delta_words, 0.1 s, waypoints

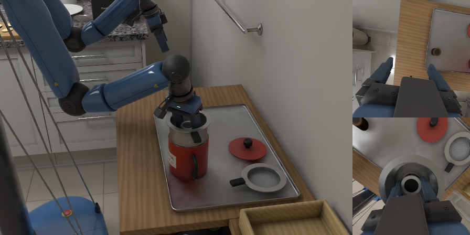R 29 639 1001, 15 96 23, 83 0 -55, 48. L -54 553 1476, 34 94 3, 9 0 -100, 94. Base. Camera 802, -1 52 86, 100 1 0

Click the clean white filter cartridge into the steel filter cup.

R down 10 tipaway 0 close 10 L right 0 tipleft 1 B499500500
